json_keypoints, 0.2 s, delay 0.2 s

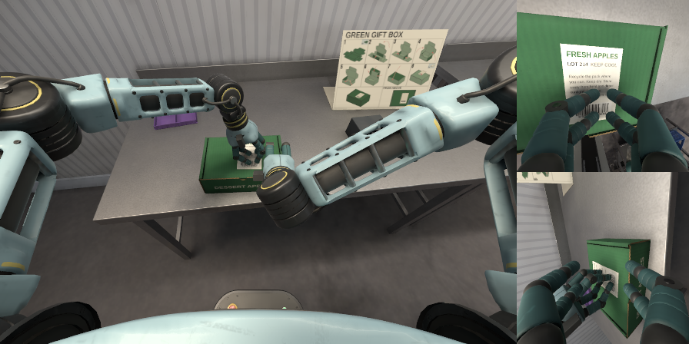R 440 -44 164, 79 -2 -62, -62 2 -79, 61, tips 19 -39 131, 19 38 131, -19 38 131, -19 -38 132. L 519 19 103, 1 -26 -97, 4 -96 26, 8, tips 19 13 131, 19 -12 131, -19 -13 131, -19 12 131. Base. Head 0 54. Camera 127 1 562, 58 0 -81, 0 -100 0
{"right": {"points": [345.5, -41.2, 237.9, 464.6, -44.3, 195.3, 414.8, -42.9, 132.0], "thumb": [18.8, -38.6, 131.0], "index": [18.6, 38.3, 131.2], "middle": [-18.6, 38.2, 131.4], "ring": [-18.6, -38.2, 131.6]}, "left": {"points": [517.5, 50.4, 218.6, 519.2, 5.6, 106.4, 518.1, 32.9, 99.0], "thumb": [18.7, 12.5, 131.5], "index": [18.6, -12.0, 130.9], "middle": [-18.6, -12.8, 131.1], "ring": [-18.6, 12.1, 131.2]}, "base": [0.0, 0.0, 0.000], "head": [0.002, 0.943]}

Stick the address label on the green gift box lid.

{"right": {"points": [377.0, -106.3, 261.3, 507.3, -95.2, 230.5, 429.8, -101.5, 137.8], "thumb": [18.8, -62.2, 131.1], "index": [18.6, 62.1, 131.3], "middle": [-18.6, 62.0, 131.5], "ring": [-18.6, -62.0, 131.7]}, "left": {"points": [514.5, 123.0, 284.5, 517.5, 46.2, 186.1, 514.8, 110.6, 160.2], "thumb": [18.7, 35.7, 130.6], "index": [18.6, -36.5, 130.8], "middle": [-18.6, -36.7, 131.0], "ring": [-18.6, 35.5, 130.4]}, "base": [0.2, 0.1, 0.000]}
